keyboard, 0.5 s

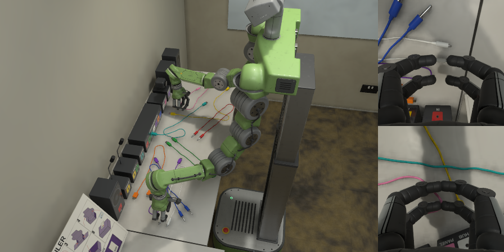R -94 1361 1560, 17 97 -17, -59 -4 -81, 0, tips 18 -4 131, 18 5 131, -18 6 131, -18 -7 131. L -170 1325 803, 0 100 0, -23 0 -97, 14, tips 18 15 131, 18 -15 130, -18 -15 131, -18 15 131. Base. Camera 2249, -3 70 72, 100 4 0

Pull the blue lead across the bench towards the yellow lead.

R> a16 f33 s10 i1 e2 l2
